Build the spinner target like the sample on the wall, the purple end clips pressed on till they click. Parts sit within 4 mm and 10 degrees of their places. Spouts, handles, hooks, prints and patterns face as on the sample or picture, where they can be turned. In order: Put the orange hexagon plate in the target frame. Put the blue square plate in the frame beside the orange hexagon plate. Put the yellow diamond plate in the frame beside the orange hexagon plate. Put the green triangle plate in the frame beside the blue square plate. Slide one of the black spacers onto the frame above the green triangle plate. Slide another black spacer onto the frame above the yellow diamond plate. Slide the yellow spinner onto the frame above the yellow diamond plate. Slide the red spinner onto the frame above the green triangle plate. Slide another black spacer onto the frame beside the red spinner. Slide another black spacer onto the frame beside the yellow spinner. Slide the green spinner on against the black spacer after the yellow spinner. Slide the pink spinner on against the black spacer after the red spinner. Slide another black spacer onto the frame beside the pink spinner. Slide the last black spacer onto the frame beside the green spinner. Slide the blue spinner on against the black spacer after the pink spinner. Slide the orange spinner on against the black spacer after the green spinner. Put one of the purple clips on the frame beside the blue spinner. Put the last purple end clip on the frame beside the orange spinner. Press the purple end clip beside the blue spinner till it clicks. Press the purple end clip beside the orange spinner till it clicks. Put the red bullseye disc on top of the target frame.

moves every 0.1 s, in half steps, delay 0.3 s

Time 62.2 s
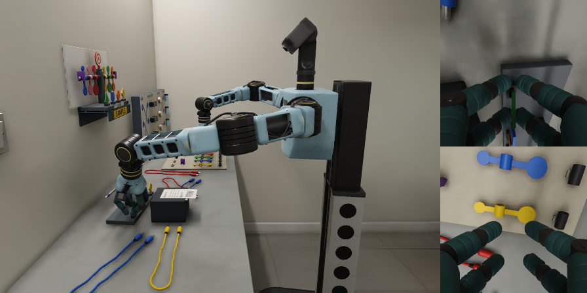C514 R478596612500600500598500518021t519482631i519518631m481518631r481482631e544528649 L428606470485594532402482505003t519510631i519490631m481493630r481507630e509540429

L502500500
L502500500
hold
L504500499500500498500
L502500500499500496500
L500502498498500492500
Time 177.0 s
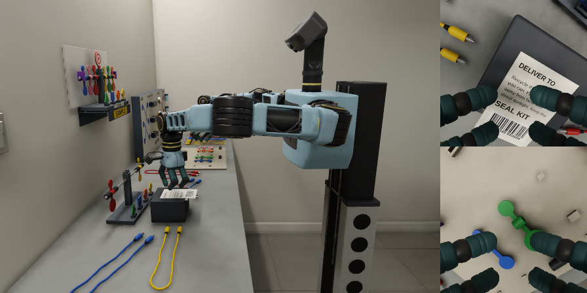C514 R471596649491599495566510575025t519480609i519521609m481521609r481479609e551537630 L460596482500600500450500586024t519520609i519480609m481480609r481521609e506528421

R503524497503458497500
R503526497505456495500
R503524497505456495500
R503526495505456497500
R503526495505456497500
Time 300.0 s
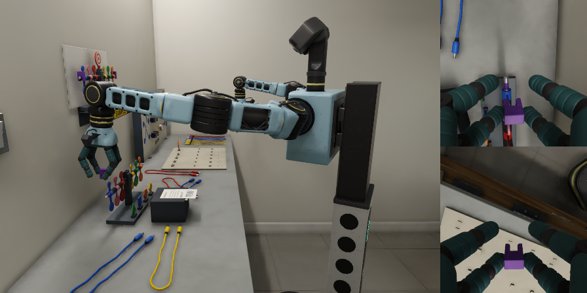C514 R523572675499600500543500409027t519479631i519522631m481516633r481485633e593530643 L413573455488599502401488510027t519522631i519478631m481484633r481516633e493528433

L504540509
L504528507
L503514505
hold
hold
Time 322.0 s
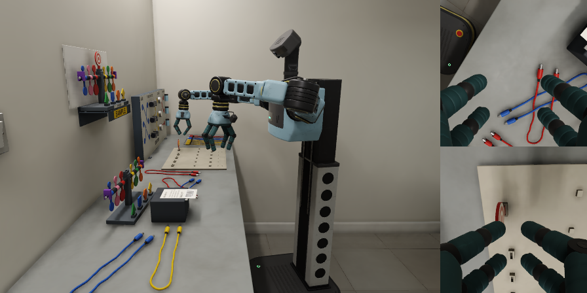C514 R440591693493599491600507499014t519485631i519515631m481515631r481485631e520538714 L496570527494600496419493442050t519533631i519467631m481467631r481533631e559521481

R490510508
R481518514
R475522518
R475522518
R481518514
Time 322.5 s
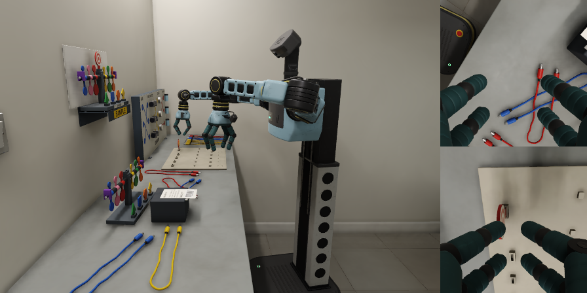C514 R439592694493599491600507499014t519485631i519515631m481515631r481485631e518539713 L496570527494600496419493442050t519533631i519467631m481467631r481533631e559521481

R490510508
hold
hold
hold
R502504500
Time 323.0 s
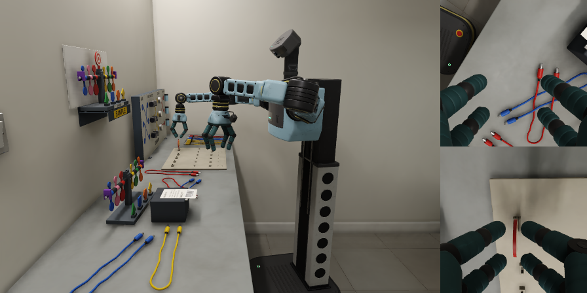C514 R434596697493599491600507499014t519485631i519515631m481515631r481485631e515540710 L496571527494600496419493442050t519533631i519467631m481467631r481533631e559521481

R502512500
R502524500
R502534500
R504536499502500500500
R503532497
R503524497
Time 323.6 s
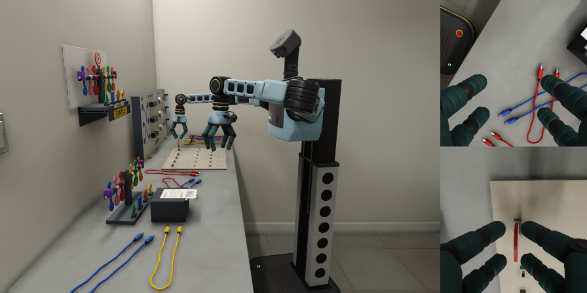C514 R434599698493599491600507499014t519485631i519515631m481515631r481485631e515541710 L496570527494600496419493442050t519533631i519467631m481467631r481533631e559521481

R502514500
hold
hold
hold
Rm500491499r500509499
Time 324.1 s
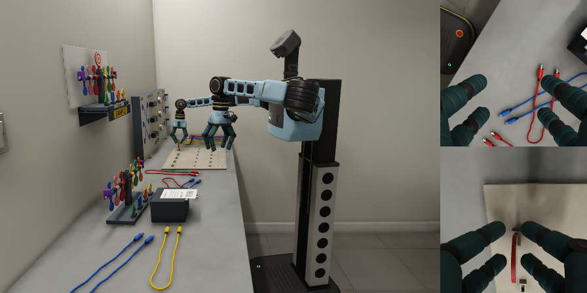C514 R434605698493599492600507499014t519485631i519515631m481515631r481485631e514542709 L496570527494600496419493442050t519533631i519467631m481467631r481533631e559521481

Rm500490498r500510498
hold
Rm500495498r500506498
Rm500492497r500509498
Rm500489495r500512496
Rm500485493r500514495
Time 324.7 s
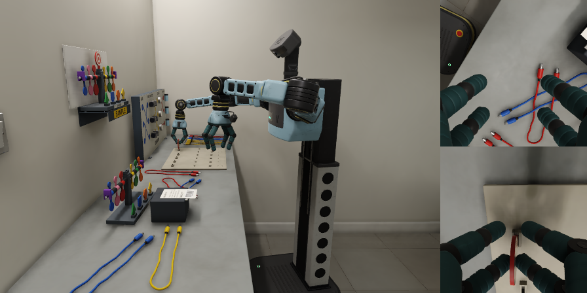C514 R434605698493599492600507499014t519485631i519515631m481509631r481491630e514542709 L496571527494600496419493442050t519533631i519467631m481467631r481533631e559521481

Rm500482491r500516493
Rm500482490r500517491
Rm500482490r500518490
hold
hold
R503496497
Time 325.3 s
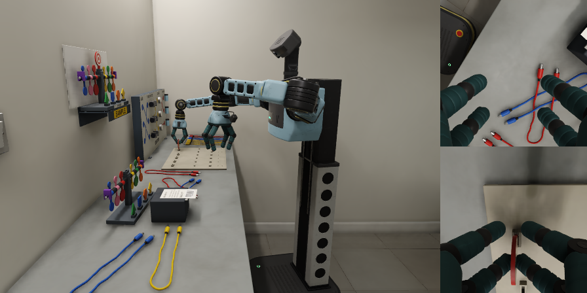C514 R434605698493599492600507499014t519485631i519515631m481508630r481493630e514542709 L496570527494600496419493442050t519533631i519467631m481467631r481533631e559521481

R503490497
R502480498
R502470498
R502456491499506504500
R503444485497512507500
R504436472497520513500
R504432462496528517500
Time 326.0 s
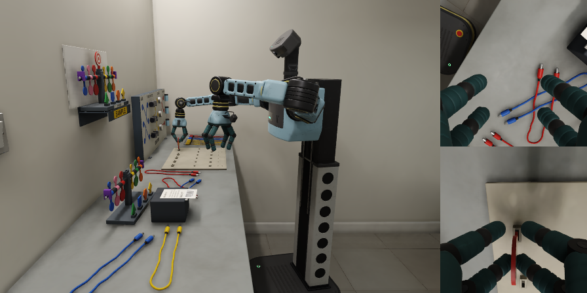C514 R434601697492599492600508498014t519485631i519515631m481508630r481493630e515541710 L496571527494600496419493442050t519533631i519467631m481467631r481533631e559521481

R504432454494532522500
R502432451495536524500
R503434448492536522500
R503434448492536522500
R503436448492536522500
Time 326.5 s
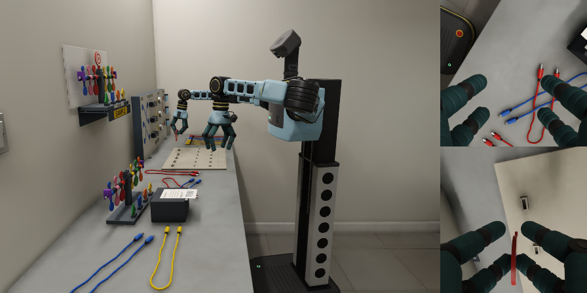C514 R434587689477597492595521478014t519485631i519515631m481508630r481493630e520538715 L496570527494600496419493442050t519533631i519467631m481467631r481533631e559521481

R502436451495536524500
R502438453494534522500
R503442456496532519500
R503452465496526517500
R503468475497518513500
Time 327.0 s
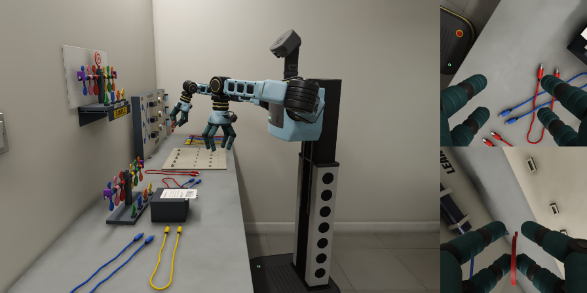C514 R434572678459591497580535452014t519485631i519515631m481508630r481493630e523536716 L496571527494600496419493442050t519533631i519467631m481467631r481533631e559521481

R503482487
hold
hold
R502498500
hold
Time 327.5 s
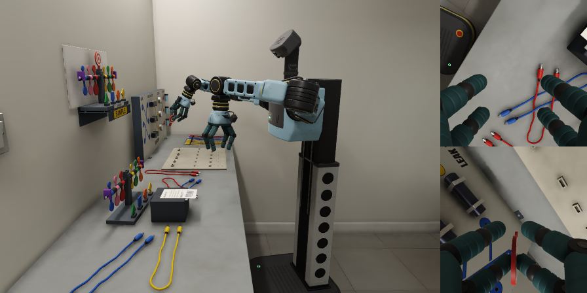C514 R434566673451587501570540441014t519485631i519515631m481508630r481493630e522535716 L496571526494600496419493442050t519533631i519467631m481467631r481533631e559521481

B500501501
B502508508
B505522521
B508537536
B510548547
B512555553
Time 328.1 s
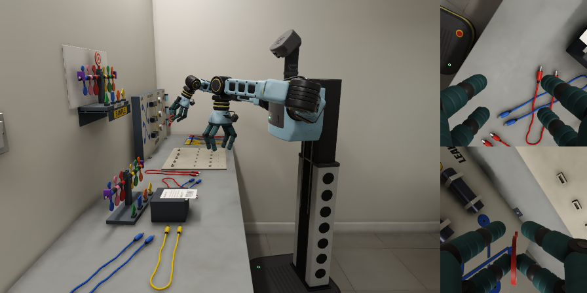C514 R432566667451587499572539443014t519485631i519515631m481508630r481493630e518535709 L498570522495600495421492440050t519533631i519467631m481467631r481533631e562521476

B512556554
B510550549
B508540540
B506527527
B503513513
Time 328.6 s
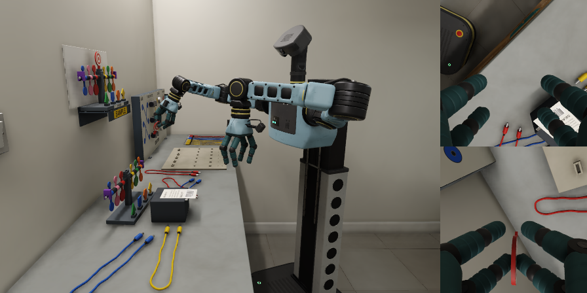C514 R424565604452587491581540458014t519485631i519515631m481508630r481493630e501535666 L516571474495600495433493426050t519533631i519467631m481467631r481533631e587521445

B504508510
B510517519
B518531534
B523542546
B526549554
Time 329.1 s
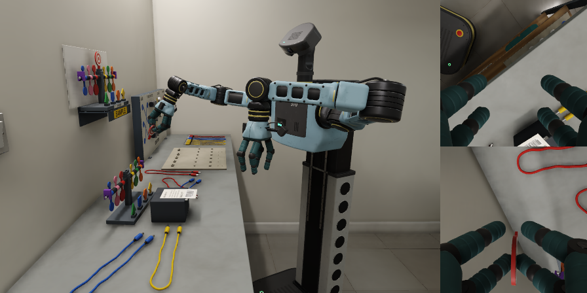C514 R423566585453587486584539463014t519485631i519515631m481508630r481493630e495535648 L524570462496600493439492421050t519533631i519467631m481467631r481533631e598521434

B527551555
B525546550
B520537541
B514526529
B506512514
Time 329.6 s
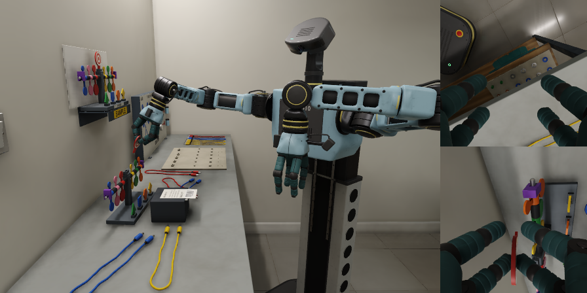C514 R423565520456587479590540481014t519485631i519515631m481508630r481493630e481535600 L546571419497600494455494411050t519533631i519467631m481467631r481533631e623521410

hold
hold
hold
hold
hold
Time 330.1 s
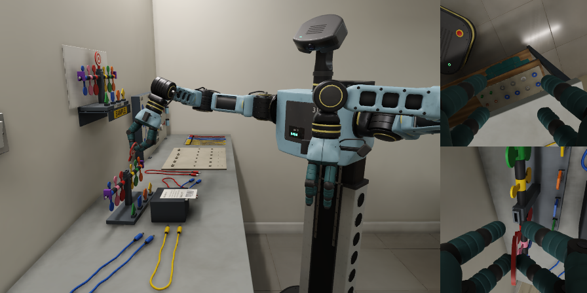C514 R425565506458587476590540485014t519485631i519515631m481508630r481493630e479535587 L553570411497600493460493409050t519533631i519467631m481467631r481533631e630521404

hold
hold
hold
hold
hold
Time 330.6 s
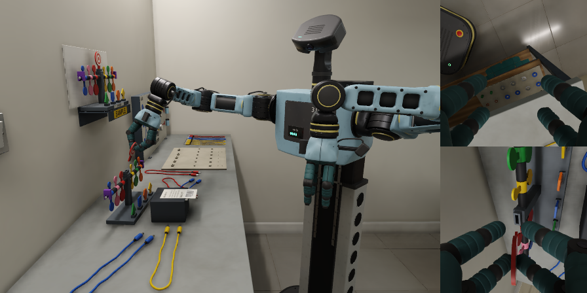C514 R425566505458587476591540485014t519485631i519515631m481508630r481493630e479535587 L553571411497600494460493409050t519533631i519467631m481467631r481533631e630521404

hold
R498506502498500502500
R495516505
R491530504499500504500
R488538503499500504500
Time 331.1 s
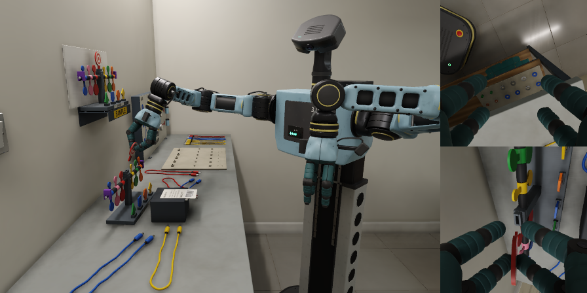C514 R425566505457587476590540485014t519485631i519515631m481508630r481493630e479535587 L553571411497600494460493409050t519533631i519467631m481467631r481533631e630521404

R489534498
R491522498
R498510498
hold
hold
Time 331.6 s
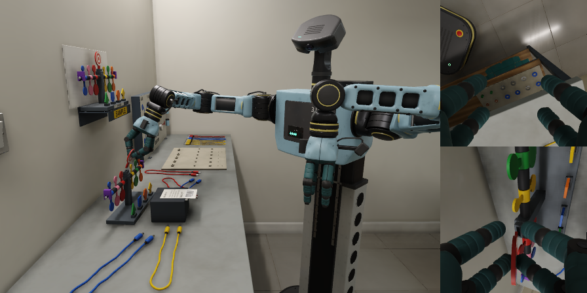C514 R422573505456586475590542485014t519485631i519515631m481508630r481493630e479537588 L553571411497600494460493409050t519533631i519467631m481467631r481533631e630521404

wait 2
R502498500
R502500500
hold
R502502500
hold
R504502501
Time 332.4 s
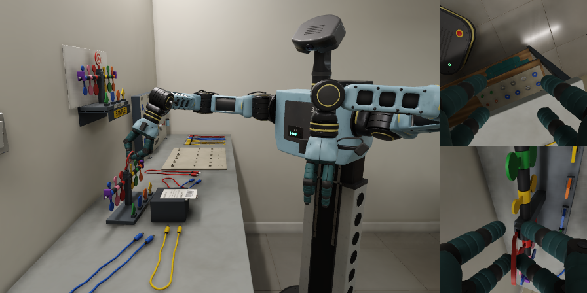C514 R422574505455586475589542485014t519485631i519515631m481508630r481493630e479537588 L553571411497600494460493409050t519533631i519467631m481467631r481533631e630521404

hold
R507500503
R503500503499498496500
R497498505499496486500
R489498504499494476500
